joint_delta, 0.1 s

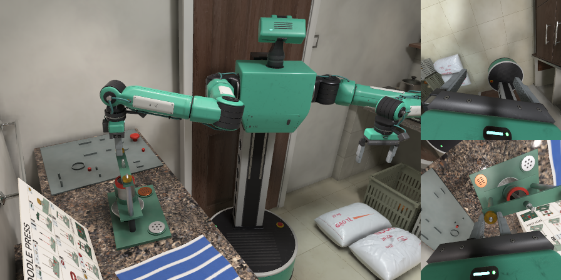R joints 97 -2 80 97 82 98 165, 451 -624 236, 0 -1 -100, 99 15 0, 29. L joints 85 68 -72 126 96 -102 58, 448 317 188, 0 0 -100, 0 -100 0, 110. Torso joints 681. Base. Camera 1448 -392 814, -88 7 -47, 7 100 3

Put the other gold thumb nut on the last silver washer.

R502500501500499501489471 B500500500
